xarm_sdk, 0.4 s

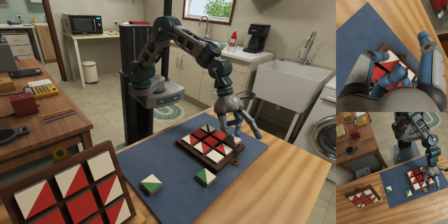R 680 -12 78, 51 -1 -86, 11 -99 7, 27, tips 0 -22 158, 94 0 157, 0 24 160, 23 0 99. Base. Camera 971 -569 494, -68 52 -51, 58 81 6
arm.set_servo_cartesian([679.6, -12.0, 78.2, 175.0, -30.0, 8.6])
arm.set_gripper_position(143)
arm.move_thumb(0.0, -22.4, 157.6)
arm.move_index(93.6, 0.0, 157.3)
arm.move_middle(0.0, 23.6, 159.8)
arm.move_ring(23.4, 0.0, 98.7)
base.move(0.0, 0.0, 0.0)

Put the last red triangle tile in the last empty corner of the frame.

arm.set_servo_cartesian([680.7, -10.3, 64.7, 173.4, -29.8, 9.5])
arm.set_gripper_position(66)
arm.move_thumb(0.0, -13.1, 154.1)
arm.move_index(93.1, 0.0, 156.9)
arm.move_middle(0.0, 8.4, 153.2)
arm.move_ring(23.3, 0.0, 98.7)
